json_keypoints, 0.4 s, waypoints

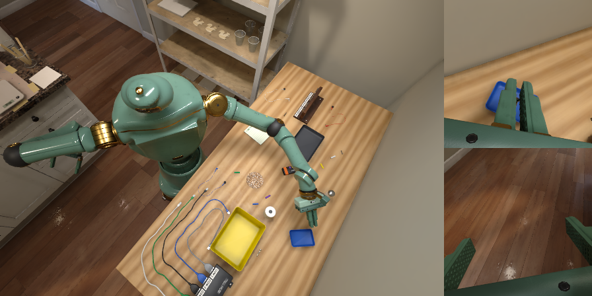R 34 -565 52, 67 -54 -51, -50 -84 23, 110. L 698 462 168, 82 -6 -57, -8 -100 0, 7. Base. Camera 673 62 1108, -41 15 -90, 33 94 1
{"right": {"points": [-46.4, -500.5, 113.2, 66.4, -511.0, 37.1, 1.4, -619.6, 66.7]}, "left": {"points": [599.5, 470.1, 236.6, 696.9, 449.2, 168.3, 699.0, 475.6, 168.4]}, "base": [0.0, 0.0, 0.000]}

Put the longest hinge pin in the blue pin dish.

{"right": {"points": [-46.3, -500.2, 113.3, 66.5, -510.9, 37.2, 1.4, -619.4, 66.9]}, "left": {"points": [599.4, 470.5, 236.4, 697.0, 452.8, 168.3, 698.6, 472.7, 168.3]}, "base": [0.0, -1.1, -0.031]}
